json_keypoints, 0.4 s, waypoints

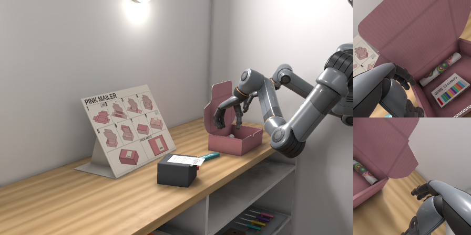R 539 -251 969, 4 -1 -100, 99 13 4, 96, tips 17 -13 122, 29 106 123, 6 107 125, -18 107 121. L 527 82 969, -7 0 -100, -100 2 7, 51, tips 17 -13 124, 27 -80 125, 6 -80 125, -16 -80 121. Base. Camera -218 1747 1406, 50 -84 -22, -85 -52 2
{"right": {"points": [534.4, -250.0, 1089.4, 481.4, -258.6, 967.4, 596.3, -243.0, 971.6], "thumb": [16.7, -13.1, 121.7], "index": [29.1, 106.3, 123.4], "middle": [5.6, 106.8, 124.8], "ring": [-17.9, 106.5, 121.2]}, "left": {"points": [536.0, 81.9, 1088.3, 492.0, 82.8, 971.1, 562.8, 81.5, 966.0], "thumb": [16.9, -13.0, 123.6], "index": [26.6, -80.4, 124.7], "middle": [5.6, -80.4, 124.7], "ring": [-15.6, -80.3, 121.3]}, "base": [0.0, 0.0, 0.000]}

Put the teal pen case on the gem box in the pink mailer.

{"right": {"points": [534.6, -250.6, 1089.1, 481.6, -259.2, 967.1, 596.5, -243.6, 971.2], "thumb": [16.8, -13.2, 122.1], "index": [29.2, 105.4, 123.6], "middle": [5.6, 106.7, 124.9], "ring": [-17.9, 106.7, 121.2]}, "left": {"points": [536.9, 189.6, 1094.4, 498.0, 191.6, 976.2, 564.4, 187.4, 973.0], "thumb": [16.9, -15.9, 123.6], "index": [26.5, -76.6, 124.7], "middle": [5.6, -77.7, 124.7], "ring": [-15.8, -77.7, 121.3]}, "base": [-0.1, 0.0, 0.000]}
